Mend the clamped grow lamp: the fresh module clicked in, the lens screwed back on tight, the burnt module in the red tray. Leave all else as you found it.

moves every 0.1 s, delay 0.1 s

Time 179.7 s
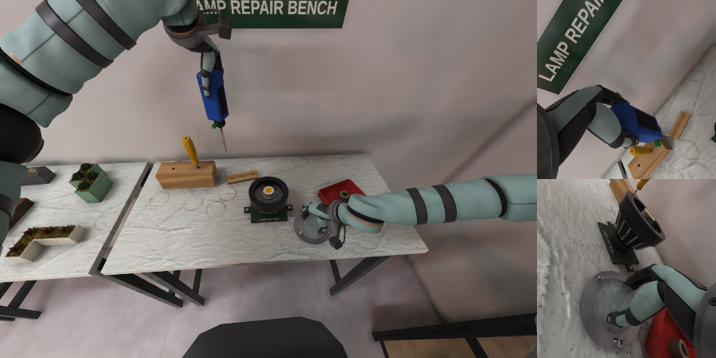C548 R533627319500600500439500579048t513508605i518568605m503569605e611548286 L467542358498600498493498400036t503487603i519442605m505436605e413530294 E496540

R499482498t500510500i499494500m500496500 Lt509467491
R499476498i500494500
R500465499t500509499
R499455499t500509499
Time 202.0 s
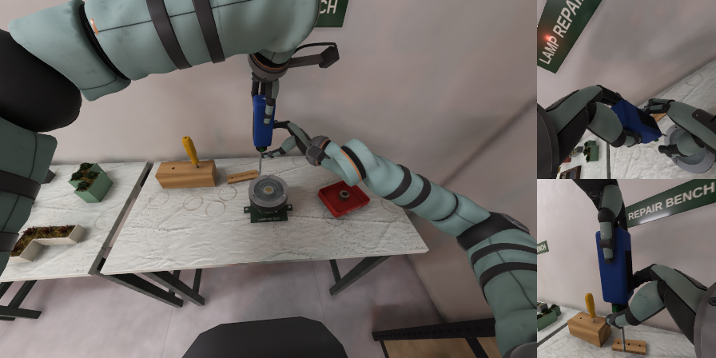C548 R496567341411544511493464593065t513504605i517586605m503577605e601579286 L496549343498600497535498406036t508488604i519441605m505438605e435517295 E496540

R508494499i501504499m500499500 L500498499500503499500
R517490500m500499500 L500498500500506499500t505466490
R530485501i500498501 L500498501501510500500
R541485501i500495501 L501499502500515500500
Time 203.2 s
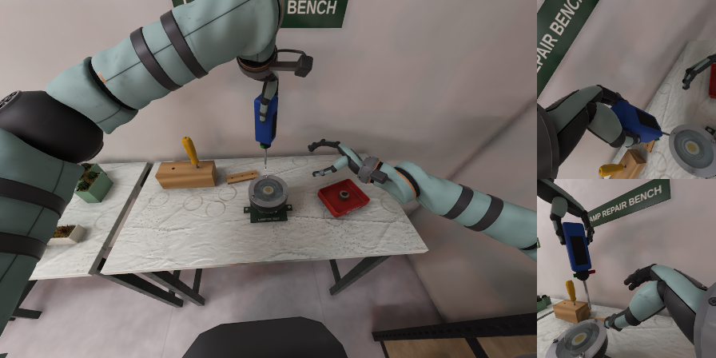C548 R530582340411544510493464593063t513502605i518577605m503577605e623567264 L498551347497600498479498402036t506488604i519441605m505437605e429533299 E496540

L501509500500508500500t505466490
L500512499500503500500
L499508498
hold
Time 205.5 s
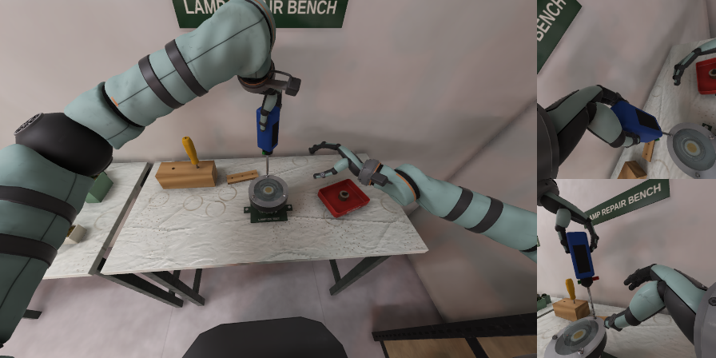C548 R530582340411544510493464593063t513502605i518577605m503577605e623567263 L499557348496600499466498406036t505487604i519441605m505437605e428539300 E496540

hold
L500498498
L500500497
L499501498
L499502498t506467491
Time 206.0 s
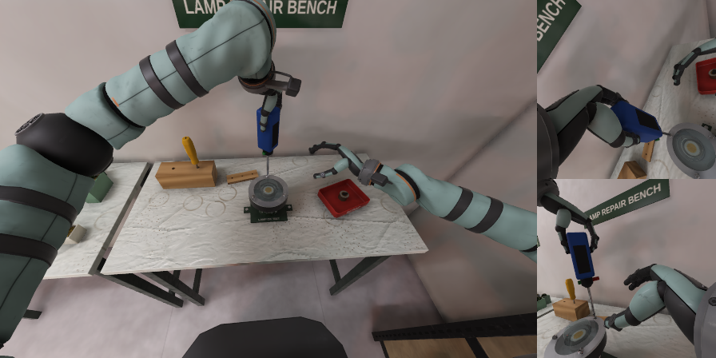C548 R530583340411544510493464593063t513502605i518577605m503577605e623567263 L499558348496600499466498406036t505487604i519441605m505437605e428540300 E496540

L499503498
L499504498
L499504499
hold
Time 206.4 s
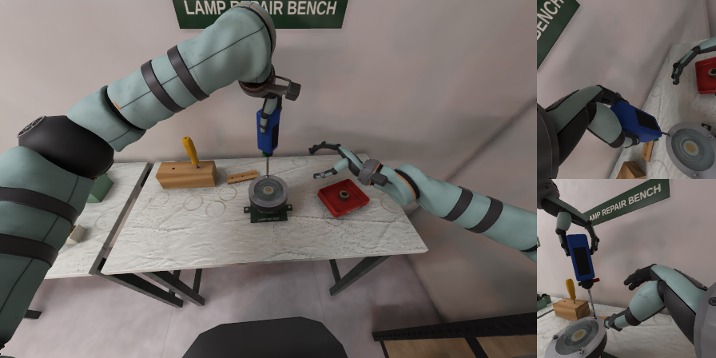C548 R530582340411544510493464593063t513502605i518577605m503577605e623567264 L499559348497600499467498406036t504487604i519441605m505437605e427541300 E496540

hold
hold
hold
hold
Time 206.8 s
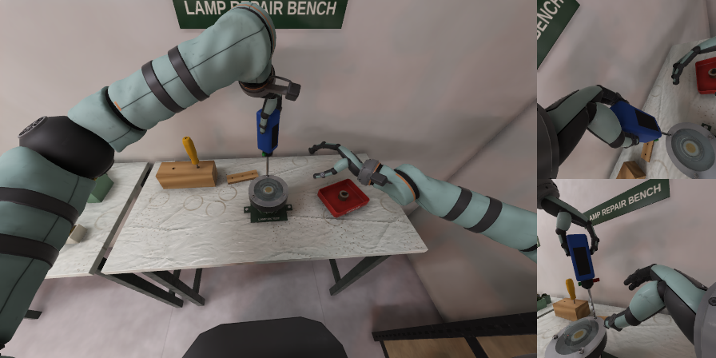C548 R530583340411544510493464593063t513502605i518577605m503577605e623567264 L499559348497600499467498406036t504487604i519442605m505437605e428541301 E496540

L499504499t510461487i498523491m499513496
Lt512451477i498531485m499518494
Lt513450476
Lt514448474i498534483m500521493
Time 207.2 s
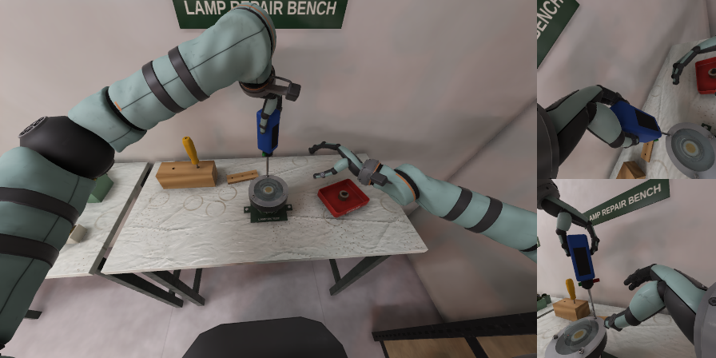C548 R530583340411544510493464593063t513502605i518577605m503577605e623567264 L499559348497600499467498406035t503487603i519442605m505437605e428541301 E496540

L498504499m500522492
hold
L499504499
hold
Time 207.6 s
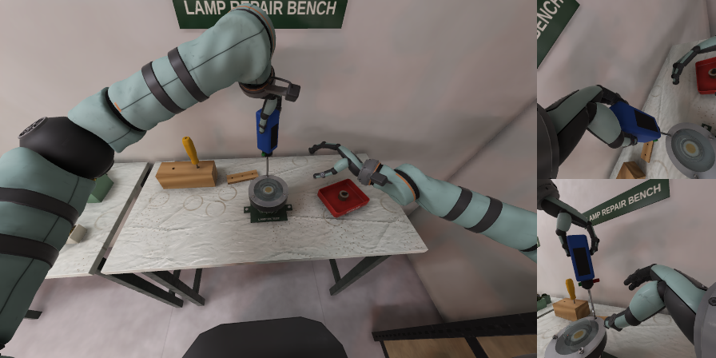C548 R530583340411544510493464593063t513502605i518577605m503577605e623567264 L499559348497600499467498406034t501486603i518442605m505437605e427541301 E496540

L498505499
Lt517449474
hold
hold
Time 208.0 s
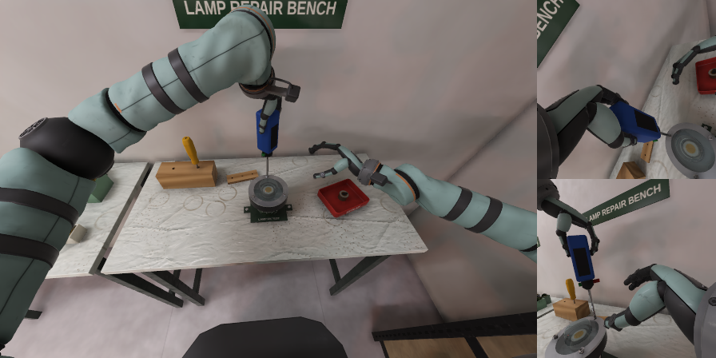C548 R530583340411544510493464593063t513502605i518577605m503577605e623567264 L499559348497600500467499406034t501486603i518442605m505437605e427541301 E496540

hold
L499505499
Lt518449473
hold
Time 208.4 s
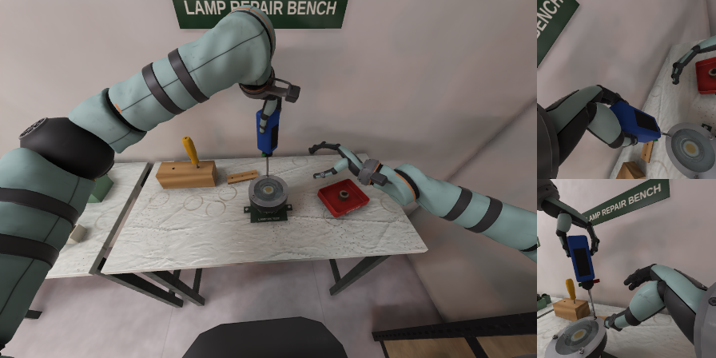C548 R530582340411544510493464593063t513502605i518577605m503577605e623567264 L499560348497600500467499406034t501486603i518442605m505437605e427541301 E496540

L498505500
hold
hold
L499505499
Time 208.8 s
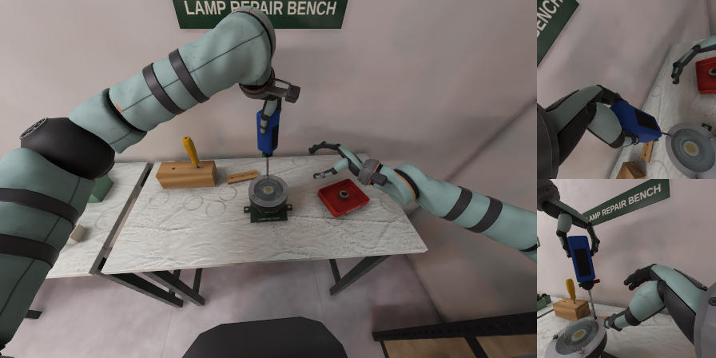C548 R530582340411544510493464593063t513502605i518577605m503577605e623567264 L499560348497600499467498406035t504487604i518441605m505437605e427541301 E496540

hold
hold
Lt508447472i500536482m500519493
hold
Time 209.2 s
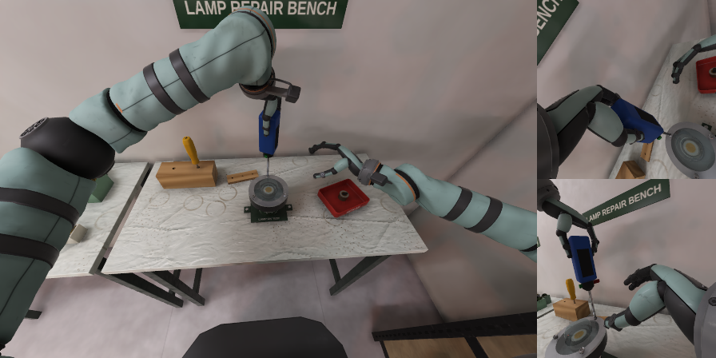C548 R530582340411544510493464593063t513502605i518577605m503577605e623567264 L499560348496600499467498406035t516488605i516440605m504440605e428541301 E496540

Lt494447472m500514495
hold
Lt487448472i503537481
hold
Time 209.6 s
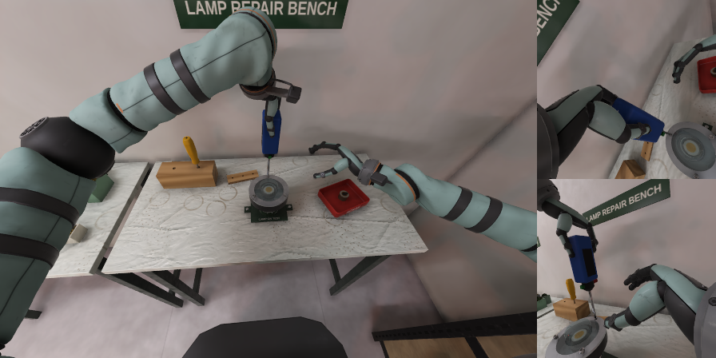C548 R530582340411544510493464593063t513502605i518577605m503577605e623567264 L499560348496600499468498405032t526486604i514440605m503444604e428541301 E496540

L500503499t486450474i503535483m502512495
L500500499t484453478i503532486m502510496
L500497499499501500500t483456481i503530488m502509497
L499497499500495500500t482458483i503529489m501508497
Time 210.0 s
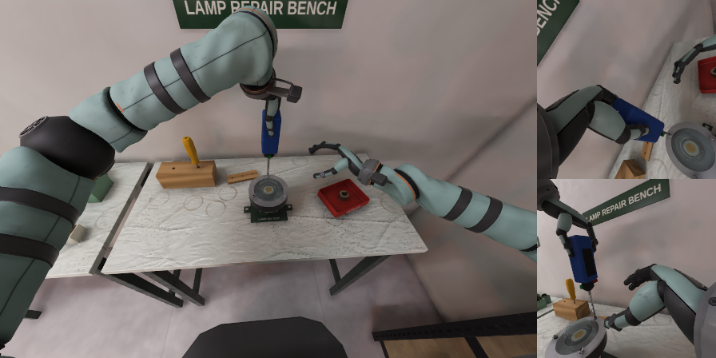C548 R530582340411544510493464593063t513502605i518577605m503577605e623567264 L499560348496600499469498405033t525487604i514440605m503443604e428541301 E496540

L499497499500489499500t482459484i502528489
L500497499500486499500t483461485
L500497499500486499500i501527490m502509497e508494500
L500496499499488500500t486460485i494522493m501508497
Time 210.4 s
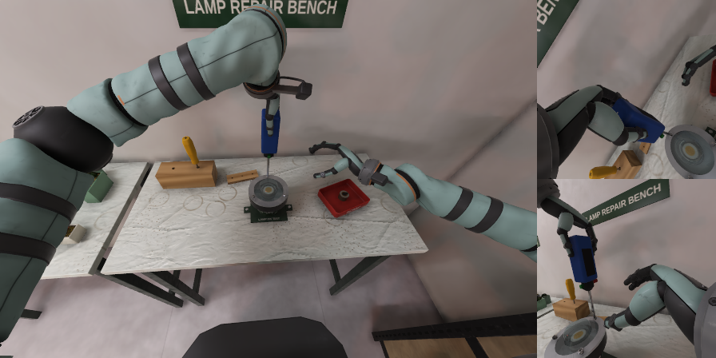C548 R530582340411544510493464593063t513502605i518577605m503577605e623567264 L499559348496600499487498401036t518489605i523440606m504442605e430536300 E496540

L499495498499490500500t489460486i492518494
L498494498500491500500t491462486i494521493m500509497
L497492499500492500500t494464487i496523492m500512496
L498492498500494500500t496465488
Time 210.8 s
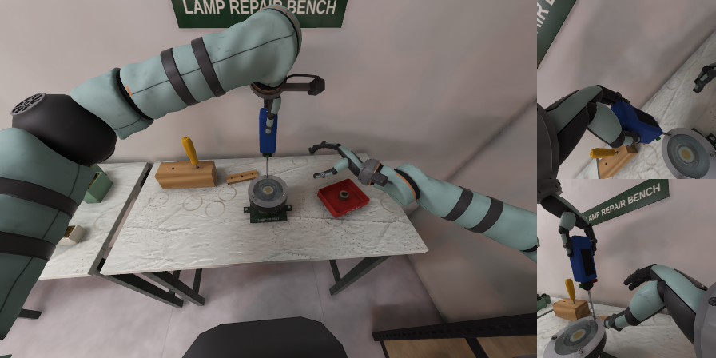C548 R530583340411544510493464593063t513502605i518577605m503577605e623567263 L499559348497600497509498400036t505487604i521440606m505438606e434532299 E496540

L498492497500496499500
hold
hold
Lt513465489i498524491m499514495
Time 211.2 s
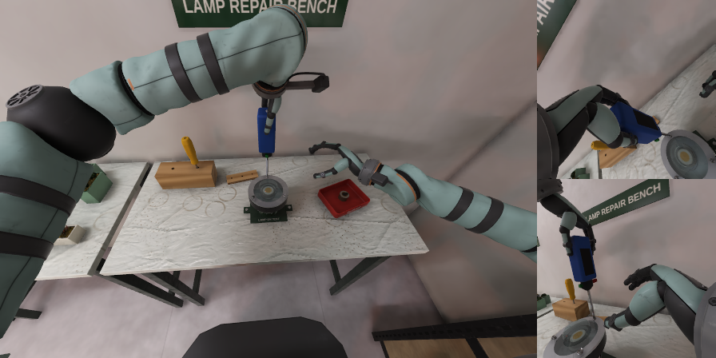C548 R530582340411544510493464593063t513502605i518577605m503577605e623567262 L499559348498600498515498401035t502486603i519440606m505437606e434531299 E496540

hold
hold
L499496497499503501500
L499498499499506501500
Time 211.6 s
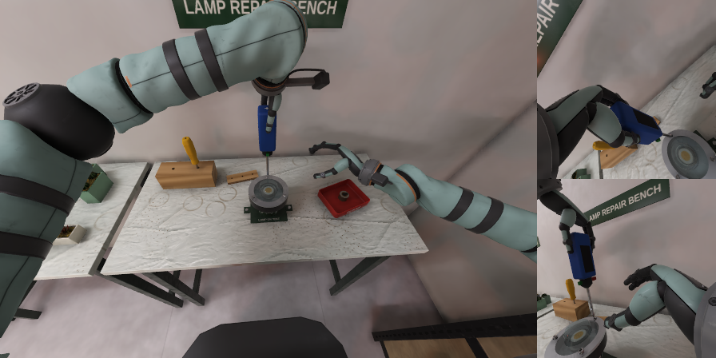C548 R530582340411544510493464593063t513502605i518577605m503577605e623567263 L499557348498600498514498401036t506487604i517440606m503438605e434530299 E496540

L499499500500506500500t506464489i500524492
L499499500500506500500
L499498498500506500500t505464489m501512497
L499497497500506500500
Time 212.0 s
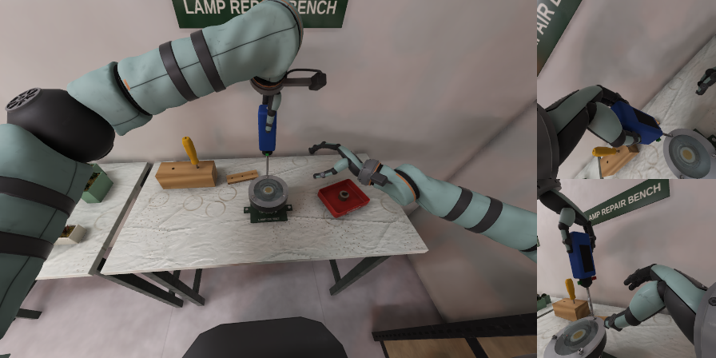C548 R530583340411544510493464593063t513502605i518577605m503577605e623567263 L499558348497600498505498400036t507487604i519440606m503438605e433532299 E496540

hold
hold
hold
L500493501500501500500
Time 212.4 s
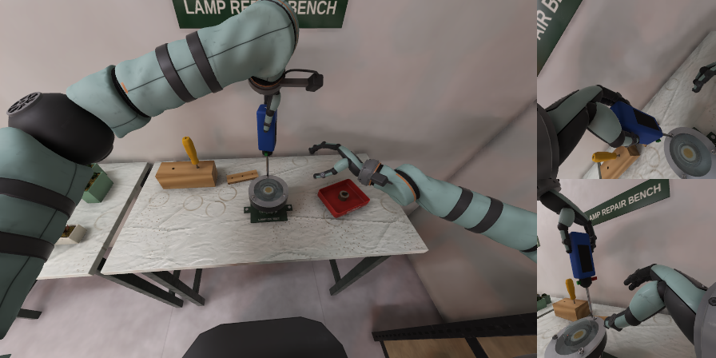C548 R530583340411544510493464593063t513502605i518577605m503577605e623567264 L499557348497600498500498400035t504487604i520441606m504437606e432533300 E496540

L503489502500502500500t508465489i497522492m500514495
L511490496500505500500
L520492487501509500500
L525494476502513500500
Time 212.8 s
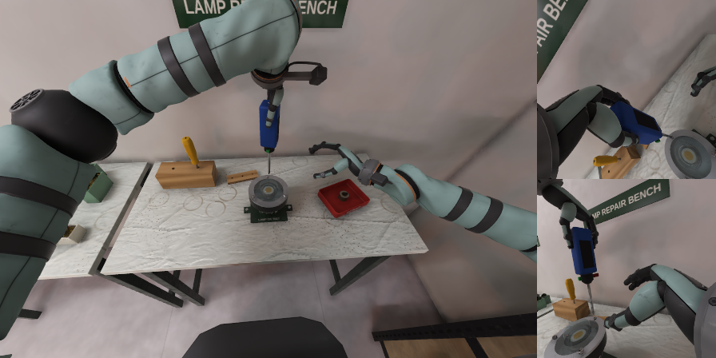C548 R530583340411544510493464593063t513502605i518577605m503577605e623567263 L502555348497600497496497400035t503487604i520441606m505437606e435532300 E496540

L525495468501515500500e507506501
L515497465501515500500e499507501
L506501467501513500500
L500504476500508500500
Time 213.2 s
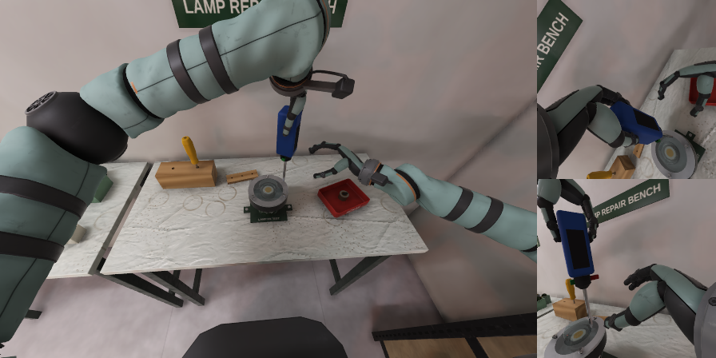C548 R530582340411544510493464593063t513502605i518577605m503577605e623567264 L511554335496600501472500404035t503487604i520441606m505437606e435533300 E496540

L499506487499504500500
L499503494
hold
L499498499
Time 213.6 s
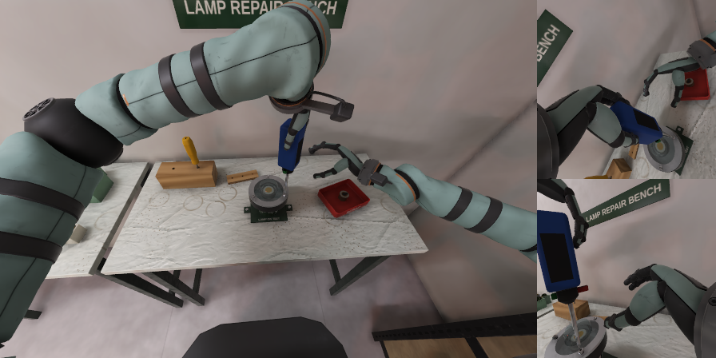C548 R530583340411544510493464593063t513502605i518577605m503577605e623567264 L512557330496600501467499406035t503487604i520441606m505437606e435535300 E496540

hold
hold
L499498499
L500499500
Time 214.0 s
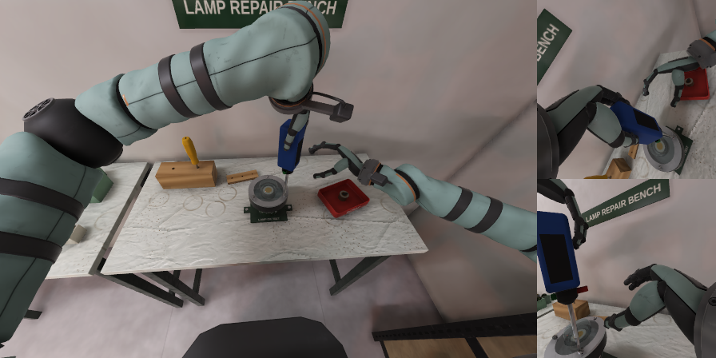C548 R530583340411544510493464593063t513502605i518577605m503577605e623567264 L512557330496600501467499406035t503487604i520441606m505437606e435535300 E496540

hold
L499498499
hold
hold
L498499498
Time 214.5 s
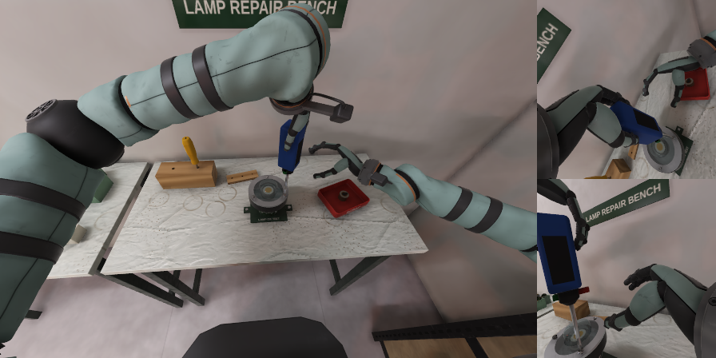C548 R530583340411544510493464593063t513502605i518577605m503577605e623567264 L512557330496600501467499406035t503487604i520441606m505437606e435535300 E496540

L498500498
L499501498
L499502498
L499503499
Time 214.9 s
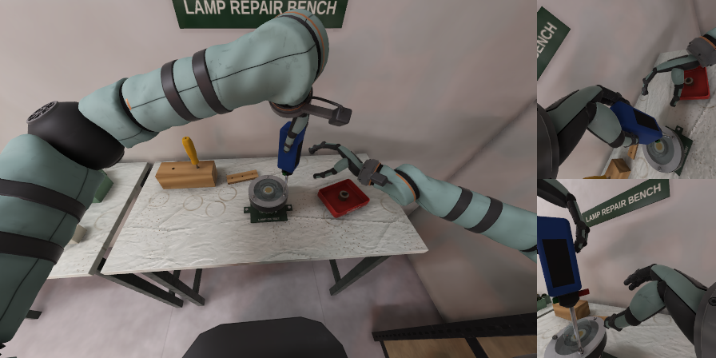C548 R530583340411544510493464593063t513502605i518577605m503577605e623567264 L512559330496600501467500406035t503487604i520441606m505437606e434536300 E496540

L499504499
L499505499t511465489i497523492
hold
hold
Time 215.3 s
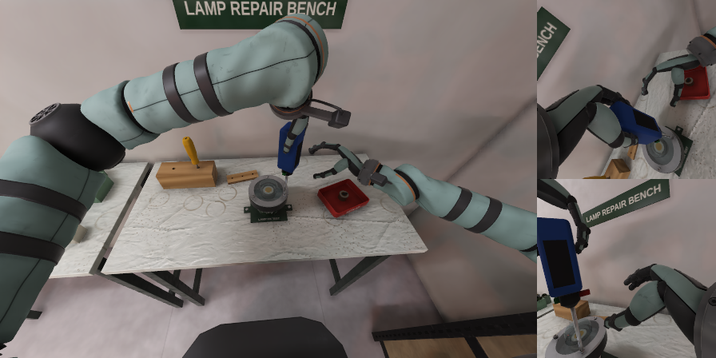C548 R530583340411544510493464593063t513502605i518577605m503577605e623567264 L512559331496600501467500406035t503487603i520442605m505438605e434536301 E496540

hold
hold
hold
hold
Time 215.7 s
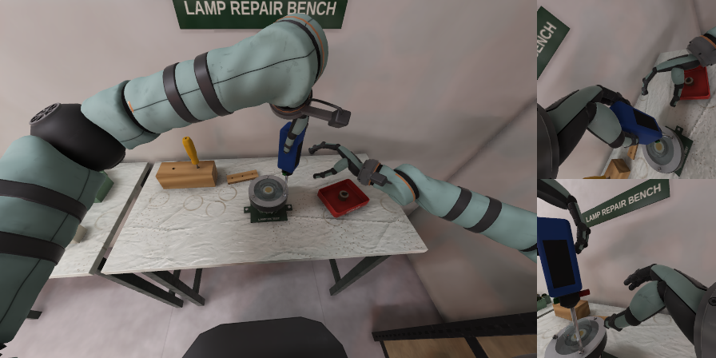C548 R530583340411544510493464593063t513502605i518577605m503577605e623567264 L512559331496600501467500406035t503487604i521442605m505438605e434536301 E496540

Lt513452479i496530486m500518494
Lt515448474i496534483m500520493
L499505499t515448473
hold
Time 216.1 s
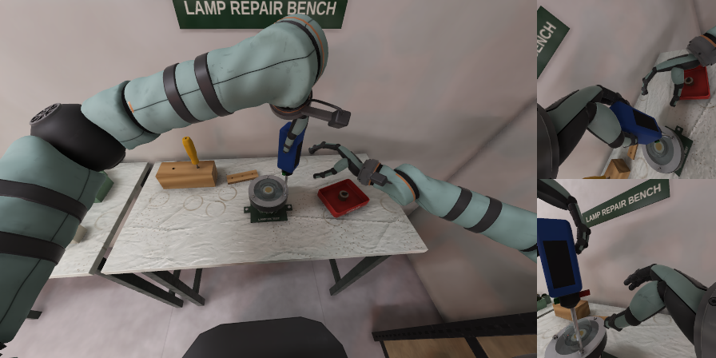C548 R530583340411544510493464593063t513502605i518577605m503577605e623567264 L512559331496600501467500406034t501486603i519442605m506438605e434537301 E496540

hold
Lt518449473m498521492
L498505499
hold
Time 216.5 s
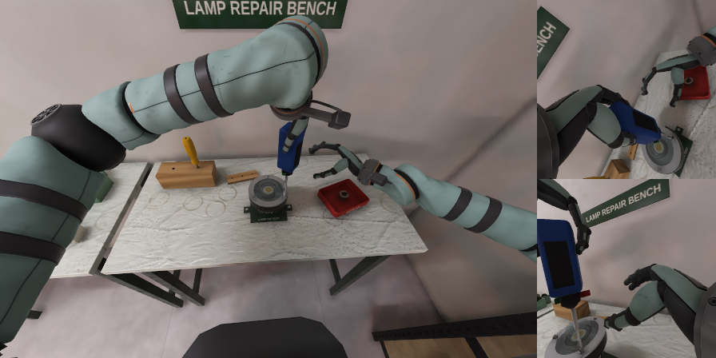C548 R530583340411544510493464593063t513502605i518577605m503577605e623567264 L512560331496600501467500406034t500485603i519442605m504437606e434537301 E496540

hold
hold
hold
L498505499t520449473
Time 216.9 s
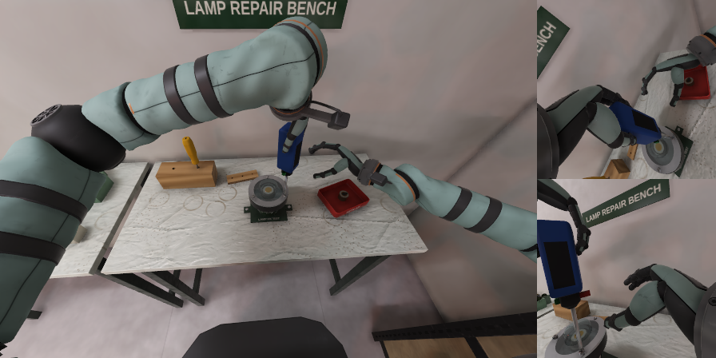C548 R530583340411544510493464593063t513502605i518577605m503577605e623567264 L512560331496600501467500406034t500486603i519442605m504437606e434537301 E496540

hold
L499505498
hold
hold
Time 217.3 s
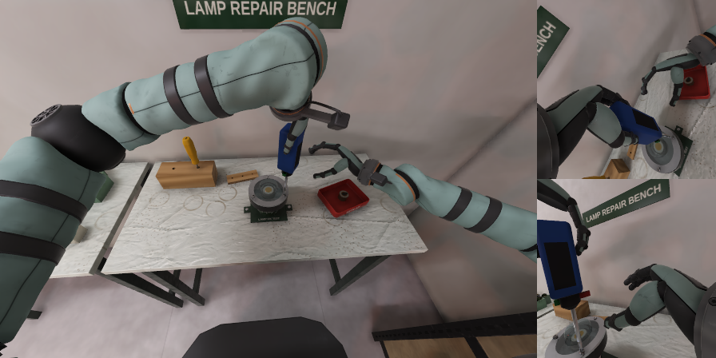C548 R530583340411544510493464593063t513502605i518577605m503577605e623567264 L512560331496600501467500406035t504486604i519441605m504438605e434537301 E496540

hold
hold
Li499536482
L499505499
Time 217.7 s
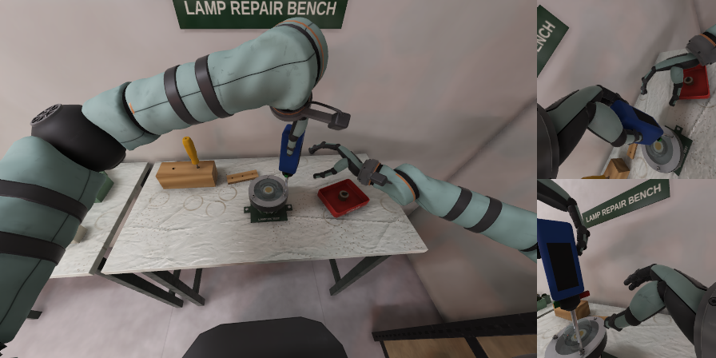C548 R530583340411544510493464593063t513502605i518577605m503577605e623567264 L512560331496600501467499406035t513487605i517440606m503440605e434537301 E496540

Lt502447472m502516494
Lt493448472m502512495
hold
Lt486449471i504537481
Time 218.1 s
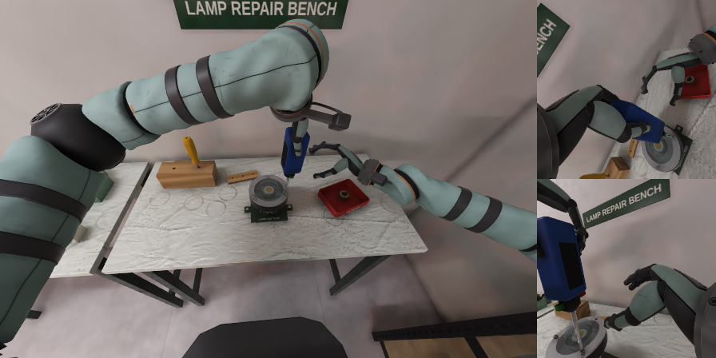C548 R530583341411544510493464593063t513502605i518577605m503577605e623567265 L512560331496600501468500405031t529485604i513440605m503444604e435537301 E496540

hold
hold
L499504500500503499500i503538480
hold
hold
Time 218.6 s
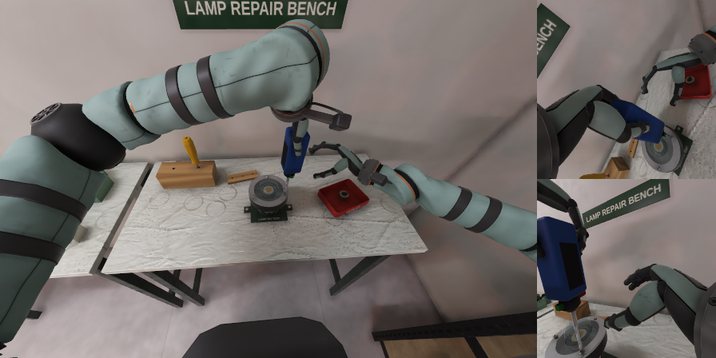C548 R530583341411544510493464593063t513502605i518577605m503577605e623567265 L512560331496600502469500405031t528485603i513439605m503444604e435537301 E496540

L500501499t485451474i502536483m502511496
L500497499499502500500t483455478i502534485m502509496
L499497500500495500500t481457481i502532487m502508497
L499497500500488499500t480459483i502530488m501507498
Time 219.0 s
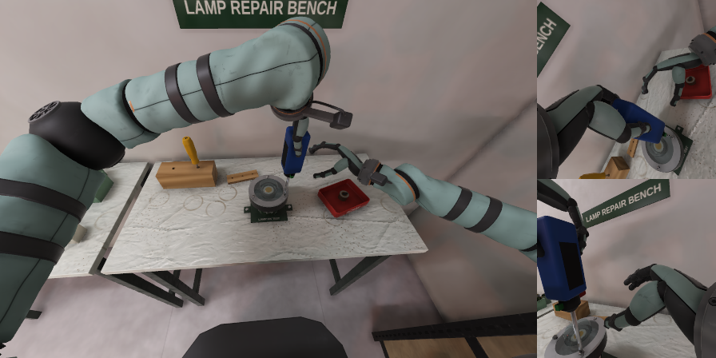C548 R530582340411544510493464593063t513502605i518577605m503577605e623567264 L512560331495600501474500404033t527486604i516439606m505443605e436534300 E496540

L498497500500485499500t480460484i501529489m501506498
L497498500500485499500t482460485i501528490
L497498500500485500500t484461485e510490498
L497498501500485500500t486462486
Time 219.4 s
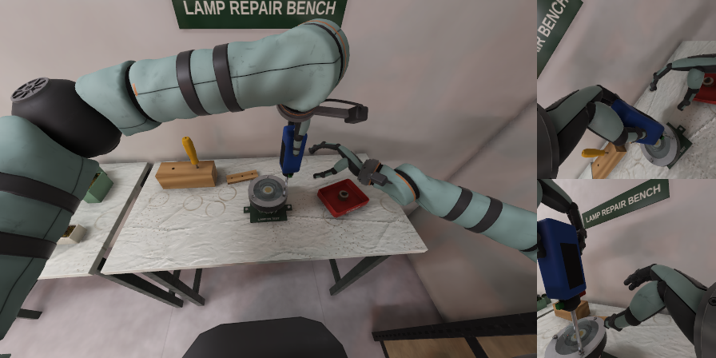C548 R530582340411544510493464593063t513502605i518577605m503577605e623567264 L511560331496600500500499400036t515487605i516439606m505440606e439527299 E496540

L498497501501487500500t488463486
L498495499501489500500i501527490
L497494499500490500500
L497493499500491500500t494464487i501526491
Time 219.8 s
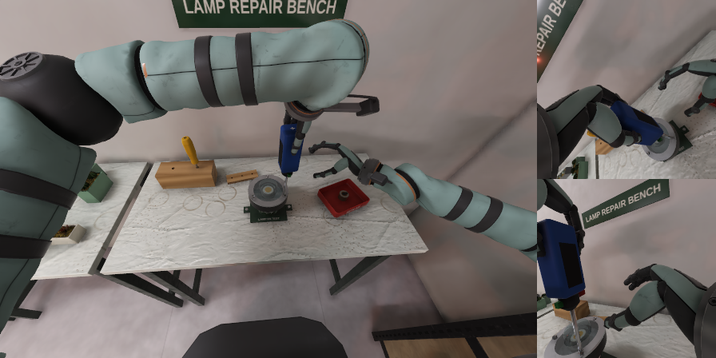C548 R530582340411544510493464593063t513502605i518577605m503577605e623567263 L511559331496600498520499402036t507487604i517439606m505438606e443521297 E496540

L498492499501494499500
L498492498501497499500t496465488i499524492
L498492497500499500500
L499492498i498522492
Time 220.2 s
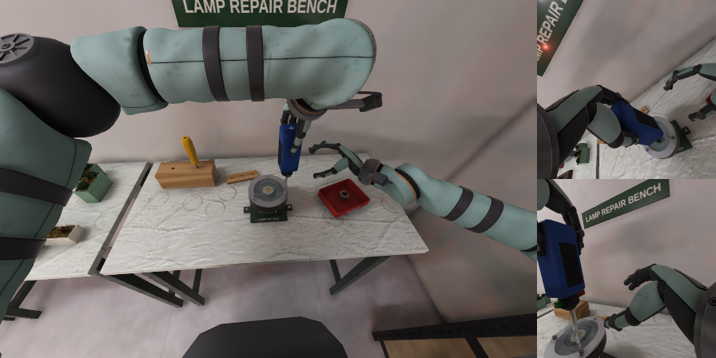C548 R530582340411544510493464593063t513502605i518577605m503577605e623567263 L511559331496600499529500404035t504487604i518440606m506438606e445518295 E496540

Lt511464489i498524491m498513495
L499492497
hold
L499496497500503500500
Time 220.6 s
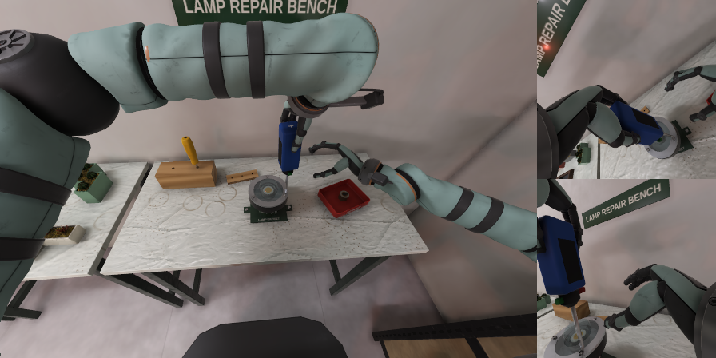C548 R530582340411544510493464593063t513502605i518577605m503577605e623567263 L511558331496600499528500404036t507487604i516440606m504439606e445518296 E496540

L499498499500506500500
L499498500499507500500
L499499499499506500500t504464488
L499498498500506500500
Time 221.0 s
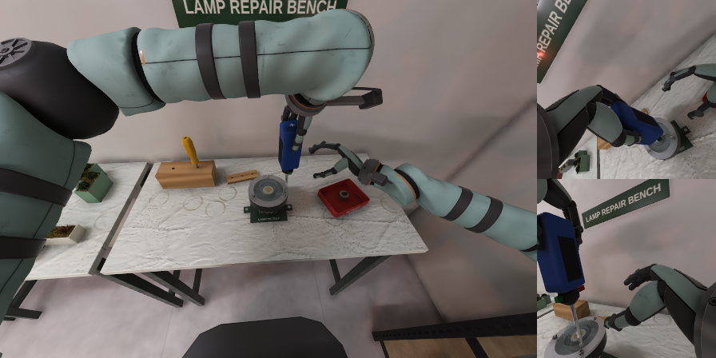C548 R530582340411544510493464593063t513502605i518577605m503577605e623567264 L511557331496600499520499402036t509488604i516440606m504439605e444519296 E496540

L499498497500506500500
hold
hold
hold
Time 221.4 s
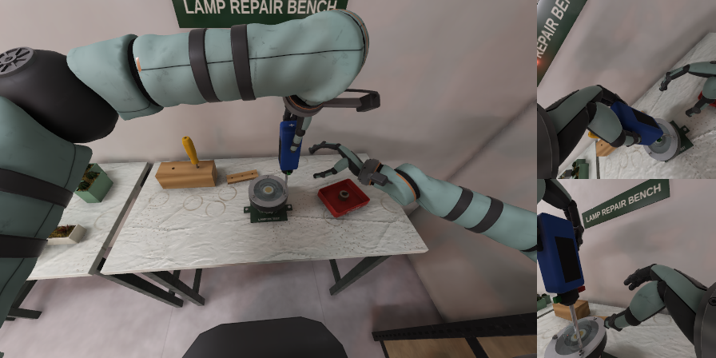C548 R530582340411544510493464593063t513502605i518577605m503577605e623567264 L511558331496600499514500401036t507488604i516440606m504439605e442521297 E496540

Lt504464488
L499496498
L498492497501501500500
L495488495501503500500
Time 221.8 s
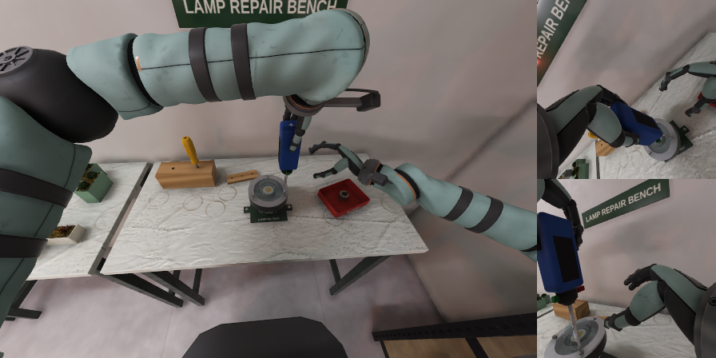C548 R530582340411544510493464593063t513502605i518577605m503577605e623567263 L511557331496600499514500401036t504487604i516440606m504439606e442521297 E496540

L489490490500507500500e485503501
L483493487500510500500e476508502
L478494486500513500500e471512502
L475494486500516500500
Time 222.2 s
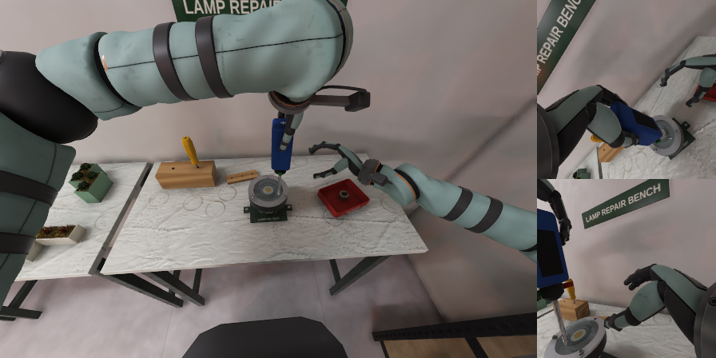C548 R530583340411544510493464593063t513502605i518577605m503577605e623567264 L505554326496600501499501400035t504487604i516440605m504439606e432523298 E496540

L474497494499517500500
L473499503499516500500
L474500507500515501500
L478501508500512501500
